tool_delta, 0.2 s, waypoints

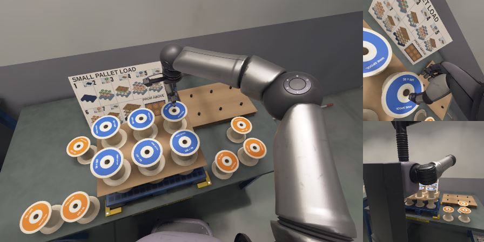R -36 466 420, 14 94 -33, -25 35 90, 52, tips 13 7 104, 17 71 105, 4 71 105, -11 72 102. Base. Camera 757, 0 82 57, 100 0 0

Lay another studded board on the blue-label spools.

R499494485500500500526t500485500i500514500m499518500r500517500 B500500500
